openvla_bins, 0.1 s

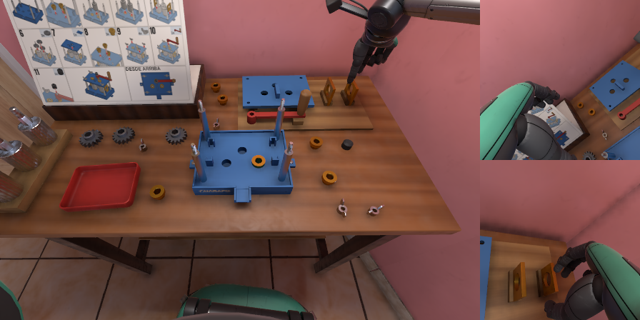R 303 -231 563, 2 56 83, 55 -70 46, 43, tips 15 18 124, 24 76 125, 6 76 126, -10 40 66, -21 39 60. L -63 -275 281, 2 58 81, -11 81 -58, 96, tips 15 12 123, 21 -106 124, 4 -106 125, -13 -107 122, -28 -104 102. Base. Head 6 46. Camera 1266, -2 -58 -81

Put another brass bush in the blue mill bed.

128 128 128 128 128 128 114 128 128 128 128 128 128 128 128 128 128 128 128 128 128 128 128 128 128 128 128 128 255 128 128 128 128 128 128 128 128 128 128 128 128 128 128 128 126 137 133 128 128
